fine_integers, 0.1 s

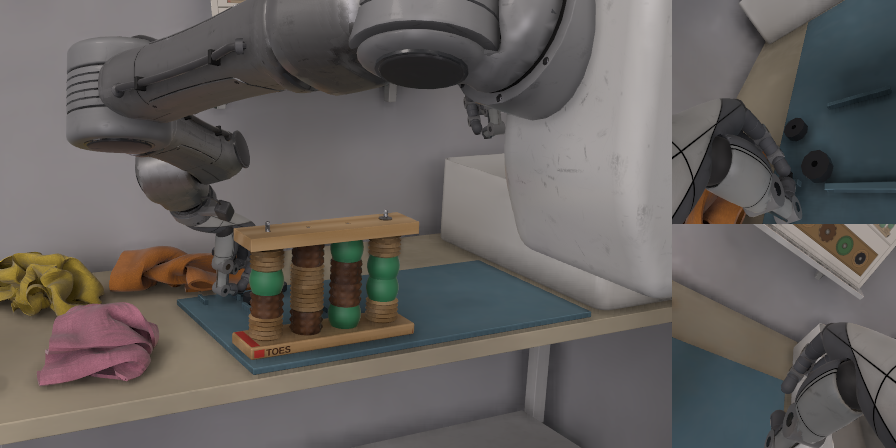R 607 -194 1062, 0 0 -100, 97 -25 0, 10, tips 17 32 123, 18 69 123, 7 47 80, -11 43 71. L 772 103 821, 4 -6 -100, -50 86 -8, 0, tips 18 -41 122, 19 -60 124, 7 -47 80, -11 -44 71. Base. Camera -527 632 1288, 86 -45 -25, -46 -89 3
60688,-19403,106193,24848,19210,13,974,1661,3211,12253,1823,6892,12344,681,4717,7990,-1064,4330,7115,77226,10312,82103,-8069,30086,-1125,0,1804,-4056,12197,1943,-5986,12385,682,-4701,8005,-1061,-4363,7108,0,0,0

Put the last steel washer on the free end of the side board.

60702,-19420,106180,24846,19208,10,962,1660,3158,12252,1812,6885,12335,677,4723,8007,-1066,4328,7047,77226,10309,82103,-8069,30086,-1125,55,1804,-3956,12197,1943,-5486,12385,708,-4681,8013,-1063,-4363,7099,-13,6,3
